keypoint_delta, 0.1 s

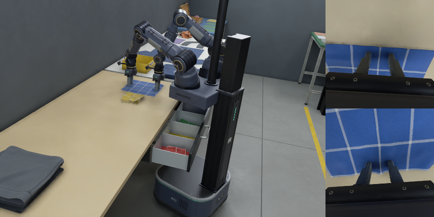R 27 819 2101, 0 100 0, 29 0 96, 35. L -174 819 2163, -1 100 0, 29 0 96, 38. Base. Camera 1633, 3 42 91, 100 -8 0

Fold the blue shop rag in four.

R500502500502500505499500496 L500503500499500494502500503
